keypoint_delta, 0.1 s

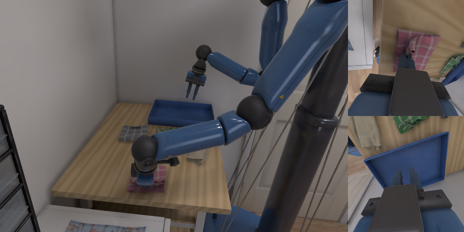R 114 422 1101, -18 98 0, -97 -18 17, 24. L -59 562 609, -2 91 42, -3 -42 91, 3. Base. Camera 583, 3 44 90, 100 -6 0

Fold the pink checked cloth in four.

R500500500 L500499500499494514500507486 B500500500
